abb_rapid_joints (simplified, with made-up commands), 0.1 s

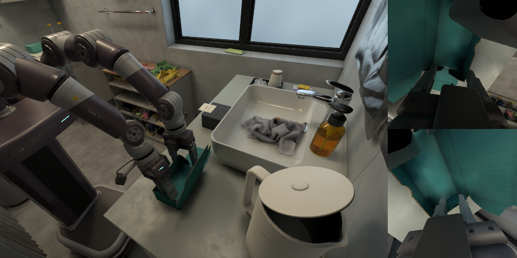R joints -21 65 -5 81 -42 25 -12, 613 -40 52, 41 -15 -90, 84 -32 43, 31. L joints -8 59 14 56 4 43 -91, 612 98 51, 12 -6 -99, -99 11 -13, 74. Torso joints 701. Base. Camera 816 -294 559, -28 71 -64, 95 31 -7
T_ROB_R: MoveAbsJ [-21.3,64.9,-5.2,81.2,-41.9,25.1,-11.5], v10, fine, tool0;
T_ROB_R: g_MoveTo 31.5;
T_ROB_L: MoveAbsJ [-8.4,59.2,14.4,55.7,3.5,43.3,-90.7], v10, fine, tool0;
T_ROB_L: g_MoveTo 73.9;
Set_torso [701.2];
Set_base [0.0,0.0,0.0];

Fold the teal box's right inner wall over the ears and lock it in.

T_ROB_R: MoveAbsJ [-21.1,66.8,-5.2,79.8,-40.1,25.1,-13.2], v80, fine, tool0;
T_ROB_R: g_MoveTo 30.8;
T_ROB_L: MoveAbsJ [-8.4,60.0,13.9,54.8,3.5,44.2,-90.7], v40, fine, tool0;
Set_base [0.1,0.2,0.0];
